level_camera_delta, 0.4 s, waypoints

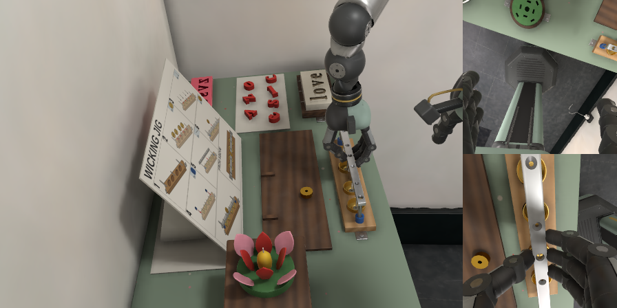R 178 712 826, 7 100 -2, 100 -7 -3, 10, tips 0 -14 144, 23 13 146, 0 14 146, -23 14 146. L 268 465 494, 0 100 0, -22 0 98, 126, tips 0 76 145, 23 -74 147, 0 -74 147, -23 -74 147. Base. Camera 800, -8 63 77, 99 12 0

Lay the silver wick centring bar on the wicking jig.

R501515500500500498490t500524488i500487495m500487495r500486495 L500500500 B500500500
